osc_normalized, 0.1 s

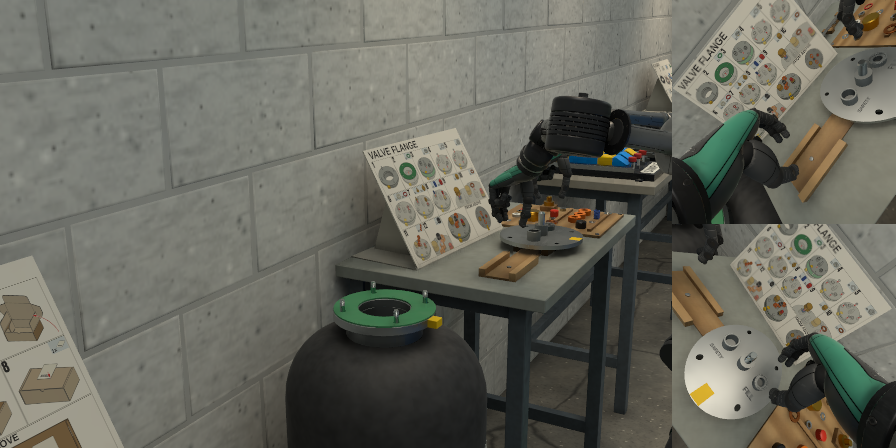R 492 -199 117, 0 0 -100, 93 38 0, 43, tips 15 18 124, 24 76 126, 7 77 125, -10 40 66, -21 39 60. L 487 72 114, 1 0 -100, -92 38 -1, 44, tips 15 -18 124, 23 -76 125, 6 -76 125, -10 -40 66, -21 -39 60. Base. Camera -120 1715 567, 53 -81 -26, -84 -54 -3

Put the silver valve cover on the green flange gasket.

[0.000, 0.000, 0.000, 0.000, 0.000, 0.000, 0.09, 0.000, 0.000, 0.000, 0.000, 0.000, 0.000, 0.000, 0.000, 0.000, 0.000, 0.000, 0.000, 0.000, 0.000, 0.000, 0.004, -0.151, 0.001, 0.013, 0.002, -0.108, 0.09, 0.000, 0.000, 0.000, 0.000, 0.000, 0.000, 0.000, 0.000, 0.000, 0.000, 0.000, 0.000, 0.000, 0.000, 0.000, 0.000, 0.000, 0.000]
